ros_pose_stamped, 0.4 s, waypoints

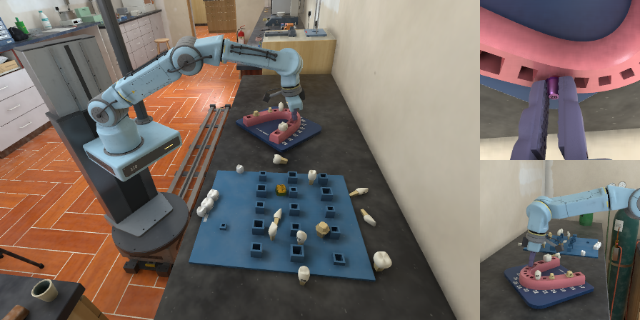R 661 396 63, 14 11 -98, -62 79 0, 10. Camera 1017 -368 491, -51 61 -61, 79 61 -6
pose: {position: {x: 0.6610, y: 0.3963, z: 0.0631}, orientation: {x: -0.325, y: 0.942, z: 0.030, w: 0.083}}
gripper: {position: 0.0095}

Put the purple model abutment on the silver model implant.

pose: {position: {x: 0.6610, y: 0.3963, z: 0.0621}, orientation: {x: -0.325, y: 0.942, z: 0.031, w: 0.081}}
gripper: {position: 0.0247}
